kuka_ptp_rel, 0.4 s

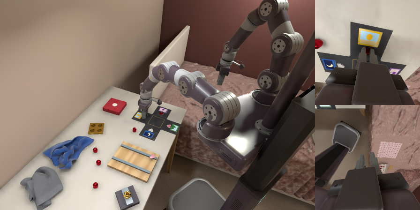R joints 10 8 29 118 0 25 -52, 346 -239 1035, 0 0 -100, 66 -75 0, 20. L joints -4 88 -1 58 0 35 34, 562 151 778, 0 0 -100, 51 -86 0, 12. Torso joints 804. Base. Camera -216 736 1676, 58 -51 -63, -60 -79 9

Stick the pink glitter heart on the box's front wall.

R: PTP_REL {A1 -0.02, A2 -0.17, A3 0.03, A4 0.18, A5 -0.01, A6 -0.08, A7 0.03}
L: PTP_REL {A1 2.26, A2 -18.27, A3 6.67, A4 21.18, A5 -0.55, A6 -9.28, A7 -1.33}
